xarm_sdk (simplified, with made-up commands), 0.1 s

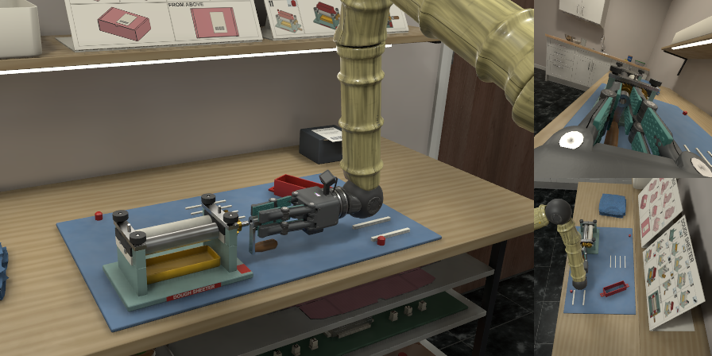R 361 -720 92, 97 23 0, 23 -97 2, 17. Base. Camera 653 220 562, -28 -89 -37, -96 29 3
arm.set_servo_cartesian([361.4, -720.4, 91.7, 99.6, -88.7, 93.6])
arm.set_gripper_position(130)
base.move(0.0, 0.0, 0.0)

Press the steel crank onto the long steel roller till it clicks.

arm.set_servo_cartesian([362.1, -722.3, 90.9, 98.7, -88.7, 94.5])
arm.set_gripper_position(71)
